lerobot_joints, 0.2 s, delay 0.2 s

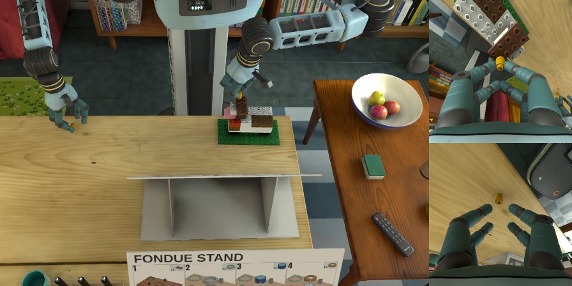R joints 91 129 -115 130 80 -61 -123, 244 -451 51, 17 12 -98, -55 83 0, 25, tips 19 -21 131, 19 21 131, -19 21 131, -19 -21 131. L joints 90 31 -91 121 -80 83 32, 309 22 165, -17 -12 -98, 53 -85 1, 9, tips 19 12 130, 19 -13 130, -19 -5 127, -19 5 127. Torso joints 656. Base. Camera 1024 -238 1001, -54 16 -83, 23 97 4
{"right_j1.pos": 90.6, "right_j2.pos": 129.1, "right_j3.pos": -115.0, "right_j4.pos": 129.6, "right_j5.pos": 80.3, "right_j6.pos": -61.3, "right_j7.pos": -122.9, "right_grip.pos": 23, "right_thumb_x.pos": 18.6, "right_thumb_y.pos": -20.5, "right_thumb_z.pos": 131.2, "right_index_x.pos": 18.6, "right_index_y.pos": 20.8, "right_index_z.pos": 131.0, "right_middle_x.pos": -18.6, "right_middle_y.pos": 20.9, "right_middle_z.pos": 131.2, "right_ring_x.pos": -18.6, "right_ring_y.pos": -21.3, "right_ring_z.pos": 131.3, "left_j1.pos": 89.9, "left_j2.pos": 31.1, "left_j3.pos": -90.5, "left_j4.pos": 121.5, "left_j5.pos": -80.4, "left_j6.pos": 82.6, "left_j7.pos": 31.7, "left_grip.pos": 8, "left_thumb_x.pos": 19.1, "left_thumb_y.pos": 12.1, "left_thumb_z.pos": 130.2, "left_index_x.pos": 18.6, "left_index_y.pos": -13.2, "left_index_z.pos": 130.3, "left_middle_x.pos": -18.6, "left_middle_y.pos": -5.3, "left_middle_z.pos": 127.3, "left_ring_x.pos": -18.6, "left_ring_y.pos": 4.9, "left_ring_z.pos": 127.3, "t1.pos": 656.3, "forward.pos": 0.0, "left.pos": 0.0, "turn_left.pos": 0.0}

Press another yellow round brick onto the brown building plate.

{"right_j1.pos": 90.6, "right_j2.pos": 129.1, "right_j3.pos": -115.1, "right_j4.pos": 129.6, "right_j5.pos": 80.3, "right_j6.pos": -61.3, "right_j7.pos": -122.9, "right_grip.pos": 23, "right_thumb_x.pos": 18.6, "right_thumb_y.pos": -20.7, "right_thumb_z.pos": 131.3, "right_index_x.pos": 18.6, "right_index_y.pos": 21.2, "right_index_z.pos": 131.1, "right_middle_x.pos": -18.6, "right_middle_y.pos": 21.3, "right_middle_z.pos": 131.2, "right_ring_x.pos": -18.6, "right_ring_y.pos": -21.2, "right_ring_z.pos": 131.3, "left_j1.pos": 89.4, "left_j2.pos": 30.9, "left_j3.pos": -91.1, "left_j4.pos": 121.3, "left_j5.pos": -81.2, "left_j6.pos": 82.2, "left_j7.pos": 31.6, "left_grip.pos": 0, "left_thumb_x.pos": 19.0, "left_thumb_y.pos": -7.1, "left_thumb_z.pos": 120.8, "left_index_x.pos": 18.6, "left_index_y.pos": 16.7, "left_index_z.pos": 112.4, "left_middle_x.pos": -18.6, "left_middle_y.pos": 15.3, "left_middle_z.pos": 114.6, "left_ring_x.pos": -18.6, "left_ring_y.pos": -15.6, "left_ring_z.pos": 114.5, "t1.pos": 656.3, "forward.pos": 0.0, "left.pos": 0.0, "turn_left.pos": 0.0}
